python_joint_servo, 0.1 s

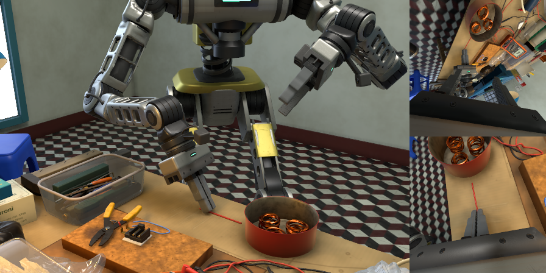R joints 19 28 -30 99 -138 71 -14, 480 -141 15, 37 37 -85, 71 -71 0, 2. L joints 51 27 -43 101 -106 75 -68, 487 10 225, 20 -70 -69, 79 -29 53, 70. Torso joints 226. Camera 1227 -272 440, -93 16 -34, 17 99 0
right.servo_j([0.331, 0.495, -0.516, 1.733, -2.413, 1.237, -0.251])
right.gripper.move(0.002)
left.servo_j([0.887, 0.473, -0.745, 1.771, -1.847, 1.307, -1.181])
left.gripper.move(0.070)
torso.move(0.226)

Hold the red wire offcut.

right.servo_j([0.330, 0.494, -0.517, 1.728, -2.414, 1.234, -0.254])
right.gripper.move(0.000)
left.servo_j([0.888, 0.473, -0.745, 1.769, -1.846, 1.308, -1.182])
